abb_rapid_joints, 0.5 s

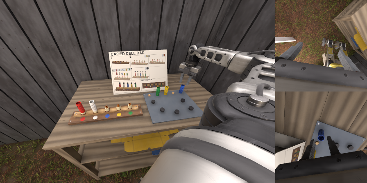R joints 80 100 -83 73 -87 88 -115, 266 -665 94, 0 1 -100, -100 3 0, 37. L joints -4 127 25 107 131 -95 29, 340 331 318, 0 0 -100, 0 -100 0, 110. Torso joints 408. Base. Head -44 38. Camera 102 -60 435, 57 -54 -62, -69 -72 0
T_ROB_R: MoveAbsJ [80.5,100.2,-83.1,73.5,-87.3,88.1,-114.9], vmax, fine, tool0;
T_ROB_R: g_MoveTo 37.1;
T_ROB_L: MoveAbsJ [-4.2,127.1,25.4,106.6,131.2,-95.2,28.5], vmax, fine, tool0;
T_ROB_L: g_MoveTo 110.0;
Set_torso [407.7];
Set_base [0.0,0.0,0.0];
Set_head [-43.9,38.3];

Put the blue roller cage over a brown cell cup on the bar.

T_ROB_R: MoveAbsJ [78.6,100.0,-86.2,73.5,-85.8,83.4,-114.9], vmax, fine, tool0;
T_ROB_L: MoveAbsJ [-4.3,127.2,25.4,106.6,131.2,-95.2,28.6], vmax, fine, tool0;
Set_base [-0.1,0.0,0.0];
Set_head [-43.8,38.3];
